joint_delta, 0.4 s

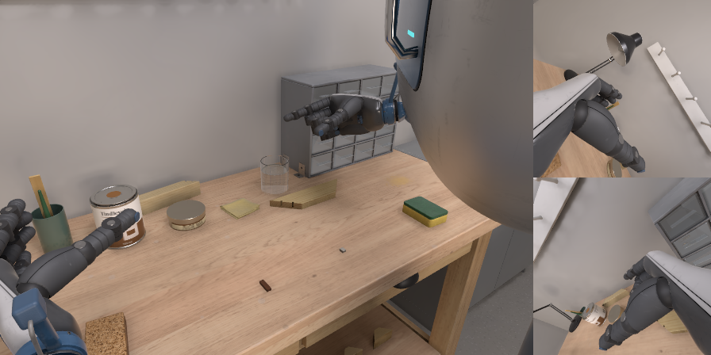R joints -43 100 -55 126 98 90 59, 321 -508 249, 78 58 -21, 58 -81 -8, 97, tips 21 -16 175, 22 143 178, 9 62 112, -15 57 96, -31 54 92. L joints 1 35 -39 109 7 11 115, 580 -3 258, 10 -98 15, -99 -11 0, 136, tips 21 15 175, 30 -148 177, 6 -149 178, -18 -150 173, -40 -147 146. Torso joints 640. Camera 217 357 526, 20 -87 -44, -98 -22 -2

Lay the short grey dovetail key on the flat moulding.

R495496495511500496465493t500507501i500494500m500500494r501500499l501502493
